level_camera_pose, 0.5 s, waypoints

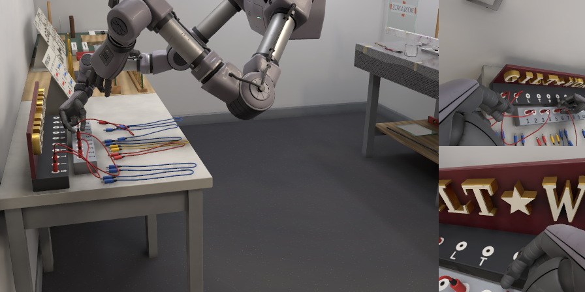R -469 568 1752, 38 73 -57, -92 23 -32, 5, tips 15 32 124, 22 61 126, 5 44 74, -11 40 66, -27 38 60. L -255 280 1373, 17 46 87, 83 -55 13, 96, tips 15 12 123, 26 -105 124, 5 -106 125, -16 -106 122, -40 -102 103. Base. Camera 648, 0 34 94, 100 0 0
R383642688538573443408523468005t500500500i500500500m500500500r500500500l500500500 L436570593517546587583445513096t500500500i500500500m500500500r500500500l500500500 B500500500

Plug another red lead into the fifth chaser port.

R383642689537574443408522469006l500500499
